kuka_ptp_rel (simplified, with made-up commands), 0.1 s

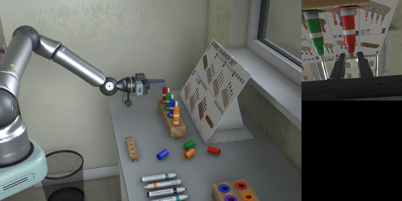R joints -56 71 -58 111 -130 37 -154, 697 -10 136, 88 -47 -5, 47 88 0, 23. Torso joints 459. Base. Camera -209 -1051 763, 56 69 -46, 77 -64 -2

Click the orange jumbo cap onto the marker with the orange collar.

PTP_REL {A1 -0.26, A2 -0.33, A3 -0.09, A4 0.49, A5 -0.21, A6 0.12, A7 0.09}
